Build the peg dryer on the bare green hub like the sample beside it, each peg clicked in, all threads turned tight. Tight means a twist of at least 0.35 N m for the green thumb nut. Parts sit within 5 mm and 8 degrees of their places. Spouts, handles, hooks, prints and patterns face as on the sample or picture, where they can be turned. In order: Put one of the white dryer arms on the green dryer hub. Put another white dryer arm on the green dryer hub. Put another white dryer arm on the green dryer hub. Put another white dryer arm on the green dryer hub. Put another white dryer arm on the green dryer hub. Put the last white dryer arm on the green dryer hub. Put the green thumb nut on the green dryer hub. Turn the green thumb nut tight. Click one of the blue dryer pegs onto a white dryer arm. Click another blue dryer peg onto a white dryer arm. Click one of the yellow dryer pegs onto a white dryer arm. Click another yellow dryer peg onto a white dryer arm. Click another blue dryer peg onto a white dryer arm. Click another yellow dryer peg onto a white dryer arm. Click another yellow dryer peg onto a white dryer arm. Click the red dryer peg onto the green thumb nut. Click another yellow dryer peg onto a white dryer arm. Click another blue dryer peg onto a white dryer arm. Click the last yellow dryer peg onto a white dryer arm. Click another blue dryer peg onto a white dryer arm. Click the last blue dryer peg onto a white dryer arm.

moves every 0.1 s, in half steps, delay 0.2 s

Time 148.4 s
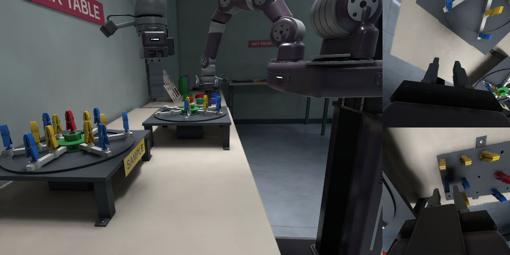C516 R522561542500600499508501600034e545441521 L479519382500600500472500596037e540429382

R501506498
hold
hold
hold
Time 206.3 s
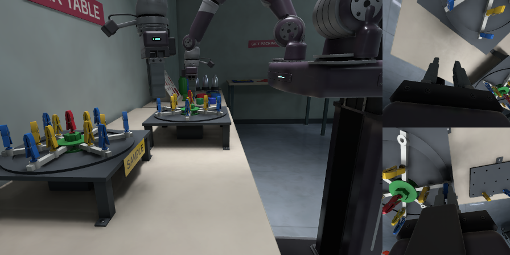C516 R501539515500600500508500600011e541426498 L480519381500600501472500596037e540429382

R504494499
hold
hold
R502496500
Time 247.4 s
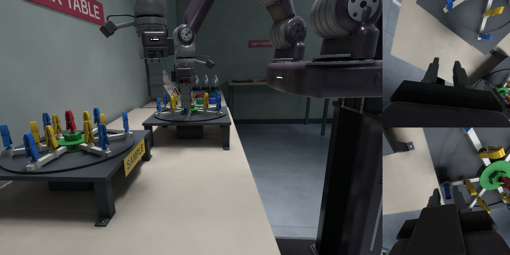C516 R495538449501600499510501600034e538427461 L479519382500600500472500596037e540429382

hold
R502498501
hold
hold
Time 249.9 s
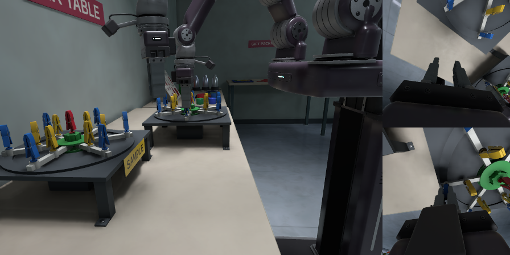C516 R495539449500600500510500600011e537428461 L480519382500600500472500596037e540429383

R502498501
R502494501
hold
hold
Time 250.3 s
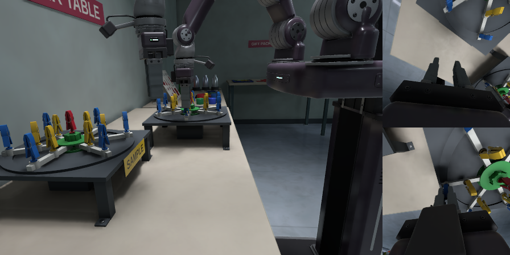C516 R494539449501600499510501600011e538427461 L479519382501600500472500596037e540429382

hold
hold
R500500500500500500534
R500502500
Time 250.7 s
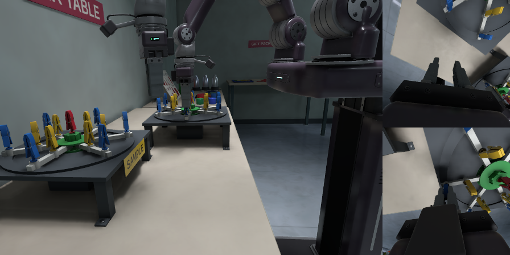C516 R495538449501600499510501600011e538427461 L479519382500600500472500596037e540429382

R502502501
R502498501
R502484501
R502466501
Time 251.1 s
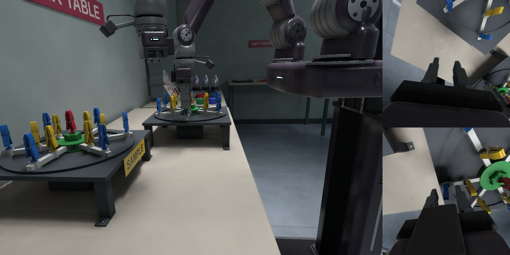C516 R495539449501600499510501600045e538427461 L479519382500600500472500596037e540429382

R506448501
R515436501
R535436500
R555442499
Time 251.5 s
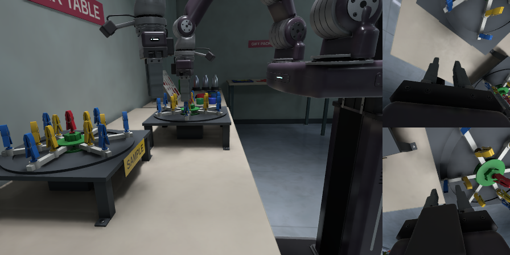C516 R496529449500600499510501600045e543421463 L479519382501600500472500596037e540429382

R576444499
R583446497
R569458498
R547474499
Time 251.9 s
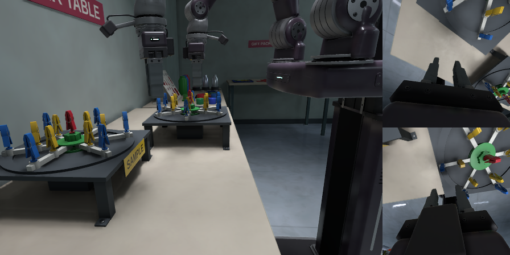C516 R509517448500600499510501600045e558411465 L479519382501600500472500596037e540429382

R525488500
hold
hold
hold
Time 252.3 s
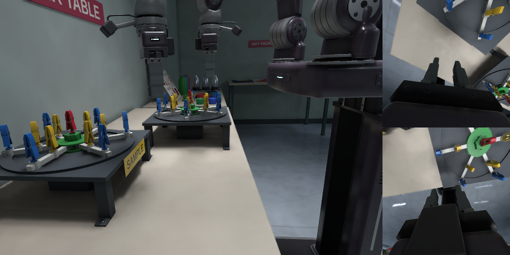C516 R515513448500600499510501600045e563408466 L479519382501600500472500596037e540429382

hold
hold
hold
hold
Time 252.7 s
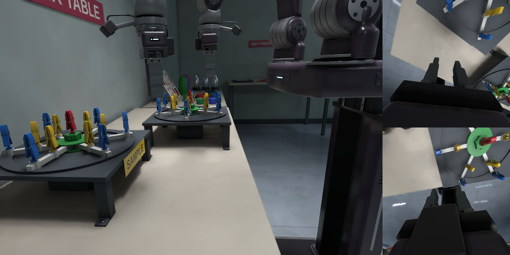C516 R516513448501600499510501600045e563408466 L479519382500600500472500596037e540429382

hold
hold
hold
hold
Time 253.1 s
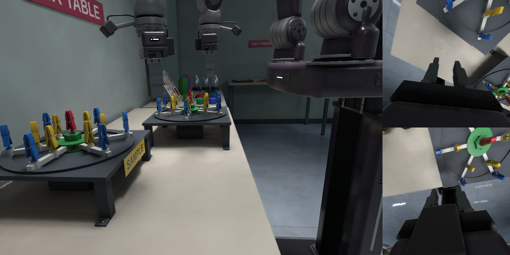C516 R515513448501600499510501600045e563408466 L479519382500600500472500596037e540429382

hold
hold
hold
hold
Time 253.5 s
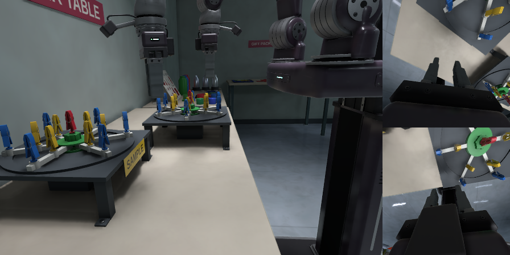C516 R515513448501600499510501600045e563408466 L479519382500600500472500596037e540429382

done
